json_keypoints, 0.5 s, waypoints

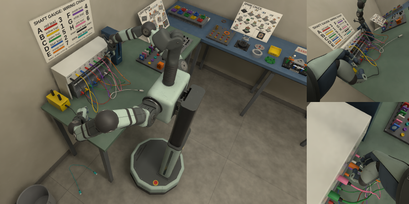R 645 -187 1079, 48 56 -68, -8 -74 -66, 3, tips 15 27 90, 16 48 92, 5 38 53, -8 36 47. L 393 302 1102, 5 -41 -91, -67 66 -34, 14, tips 14 -21 90, 14 -58 91, 6 -37 62, -8 -34 55. Base. Camera -178 748 2106, 23 -57 -79, -88 -47 8
{"right": {"points": [588.3, -254.2, 1160.8, 646.2, -179.0, 1086.5, 644.3, -195.9, 1071.4], "thumb": [15.2, 27.5, 90.3], "index": [15.7, 47.8, 92.1], "middle": [5.4, 37.7, 52.6], "ring": [-8.5, 35.7, 47.2]}, "left": {"points": [387.7, 351.4, 1211.0, 382.0, 312.9, 1096.2, 404.5, 290.6, 1107.5], "thumb": [13.8, -21.2, 90.2], "index": [14.1, -57.6, 91.5], "middle": [5.6, -37.0, 61.9], "ring": [-8.4, -33.6, 55.5]}, "base": [0.0, 0.0, 0.000]}

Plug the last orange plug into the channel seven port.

{"right": {"points": [599.5, -254.7, 1162.9, 657.5, -180.5, 1087.9, 655.8, -195.3, 1074.5], "thumb": [18.2, 44.5, 80.8], "index": [18.7, 31.8, 81.1], "middle": [5.4, 37.5, 52.7], "ring": [-8.4, 35.6, 47.6]}, "left": {"points": [387.6, 351.5, 1211.0, 382.0, 313.0, 1096.2, 404.3, 290.8, 1107.4], "thumb": [13.9, -21.3, 90.3], "index": [14.3, -58.3, 91.4], "middle": [5.6, -36.4, 61.6], "ring": [-8.6, -33.7, 55.7]}, "base": [0.1, 0.0, 0.000]}
